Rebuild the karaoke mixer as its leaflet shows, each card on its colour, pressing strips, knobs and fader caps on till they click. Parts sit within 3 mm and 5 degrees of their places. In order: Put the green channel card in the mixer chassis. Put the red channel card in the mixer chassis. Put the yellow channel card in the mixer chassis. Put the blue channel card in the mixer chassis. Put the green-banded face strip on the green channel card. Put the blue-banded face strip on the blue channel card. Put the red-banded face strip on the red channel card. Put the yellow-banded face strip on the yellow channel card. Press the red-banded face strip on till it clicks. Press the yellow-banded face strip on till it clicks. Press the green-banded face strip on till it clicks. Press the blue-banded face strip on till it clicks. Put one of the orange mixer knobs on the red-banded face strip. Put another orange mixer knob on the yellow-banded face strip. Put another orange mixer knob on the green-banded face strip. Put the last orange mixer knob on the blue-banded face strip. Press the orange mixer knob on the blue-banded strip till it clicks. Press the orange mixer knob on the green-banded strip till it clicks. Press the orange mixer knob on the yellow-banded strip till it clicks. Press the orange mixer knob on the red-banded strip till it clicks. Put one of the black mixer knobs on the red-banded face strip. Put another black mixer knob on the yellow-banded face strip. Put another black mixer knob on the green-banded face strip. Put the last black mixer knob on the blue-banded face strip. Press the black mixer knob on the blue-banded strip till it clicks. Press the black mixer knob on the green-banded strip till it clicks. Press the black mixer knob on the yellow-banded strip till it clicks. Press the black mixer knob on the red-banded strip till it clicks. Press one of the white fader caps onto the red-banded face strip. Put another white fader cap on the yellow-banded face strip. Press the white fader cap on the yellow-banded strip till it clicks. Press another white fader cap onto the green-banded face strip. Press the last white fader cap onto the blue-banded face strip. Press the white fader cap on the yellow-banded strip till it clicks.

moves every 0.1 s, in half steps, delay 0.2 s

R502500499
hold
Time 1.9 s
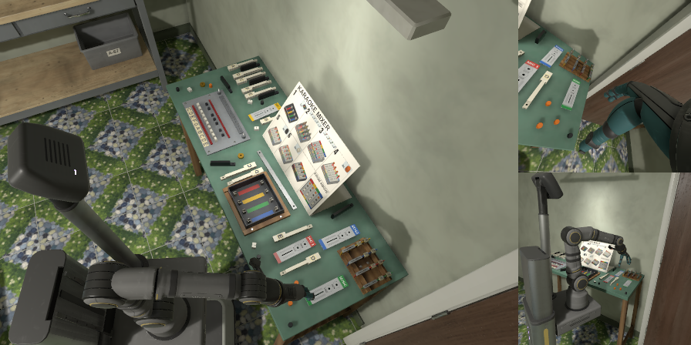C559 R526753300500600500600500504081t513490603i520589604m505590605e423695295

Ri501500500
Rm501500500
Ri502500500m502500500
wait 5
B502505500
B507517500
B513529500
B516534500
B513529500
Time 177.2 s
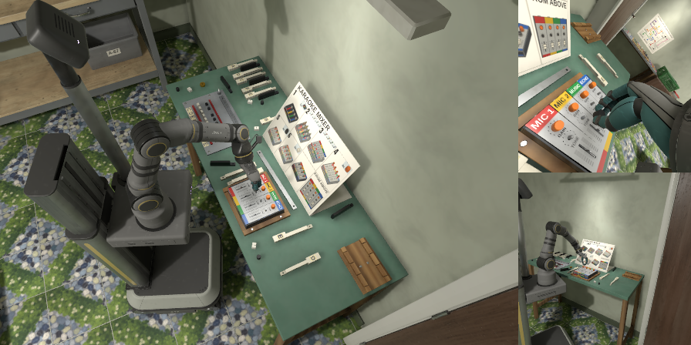C559 R499786412500600500542500409007t513529605i521548605m506550605e431699396

R496528512
hold
hold
hold
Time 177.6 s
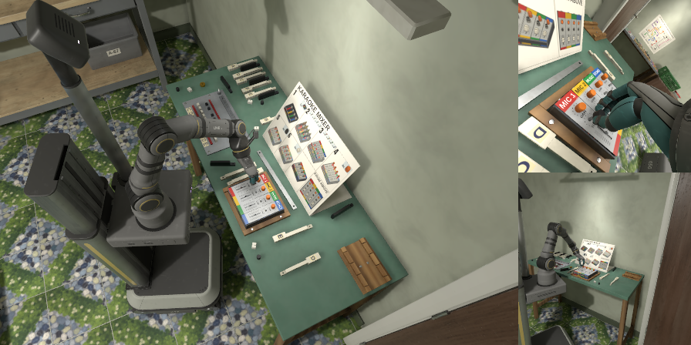C559 R498792416500600500542500409007t513529605i521548605m506550605e434700399

hold
R503504498
R503510498501500502500
R503518498
R501520497
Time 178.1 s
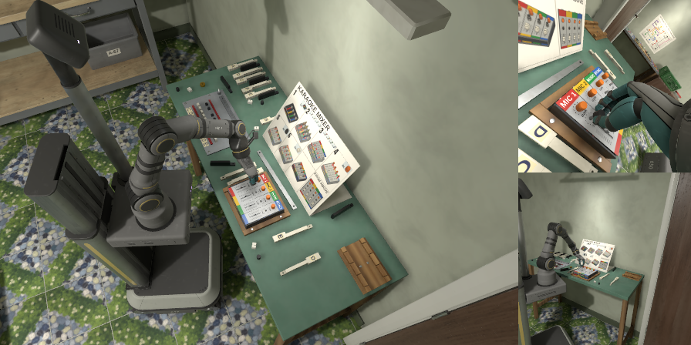C559 R498792416500600500542500409007t513529605i521548605m506550605e434701399

R501516497
hold
hold
hold
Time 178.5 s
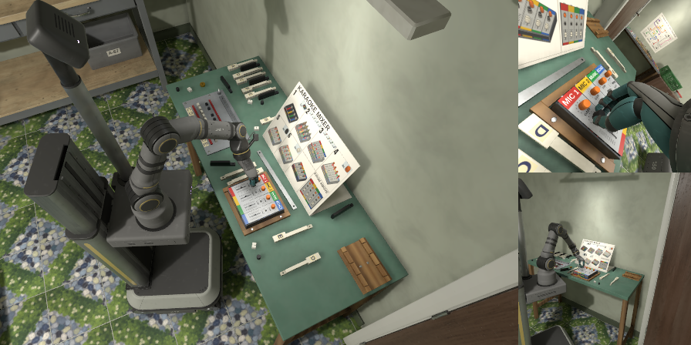C559 R498795416500600500542500409007t513529605i521548605m506550605e435701400

hold
Rt500507498i499496499m500496499
R502502499t501500500i500499500m500499500
Rt500499500i500501500m500501500
R502504499t500499500i500502500m500502500
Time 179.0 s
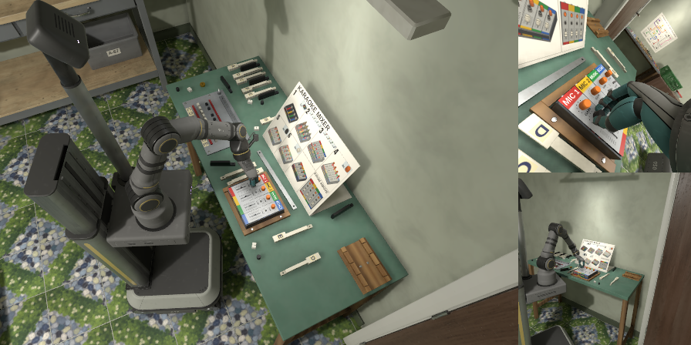C559 R498795416500600500542500409008t512529605i521549605m506550606e435701400

Rt500499500i500503500m500503500
R502500499t500498500i500503500m500503500
R500486500t500491500i500508500m500509500
R500472500t500492500i499508500m500507500
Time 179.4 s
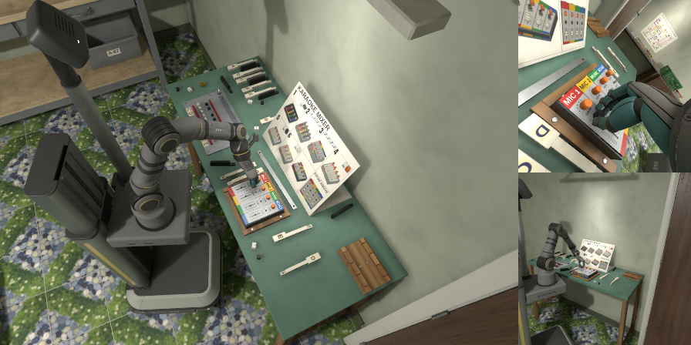C559 R498796416500600500542500409013t512527605i521551605m506553606e436701400

R499464498i499506500
R501466497
R501476497
hold
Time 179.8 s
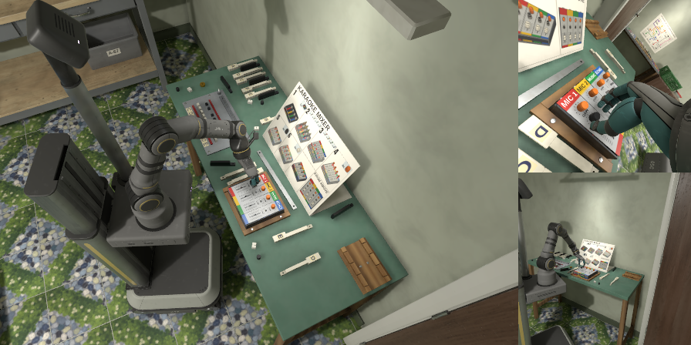C559 R498791416500600500542500409028t512519605i520559605m506560606e433700399

hold
hold
hold
hold
B497506500
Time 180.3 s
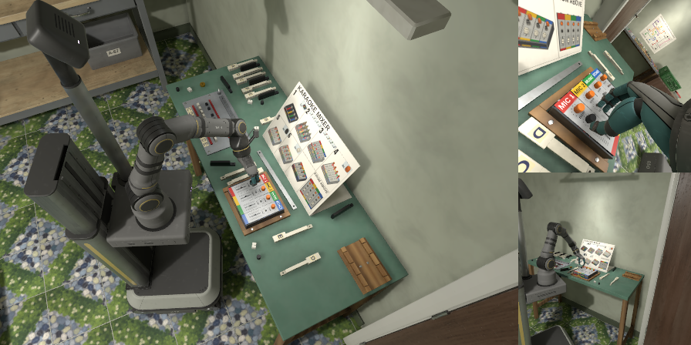C559 R498790416500600500542500409028t512519605i520559605m506560606e433700398

B493517500
B488530500
B484540500
B480549500
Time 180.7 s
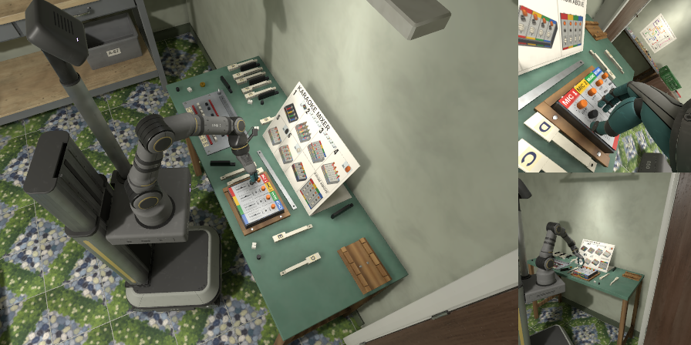C559 R495790424500600500542501409028t512519605i520559605m506560606e430700405

B477555500
B475559500
B475560500
B476558500
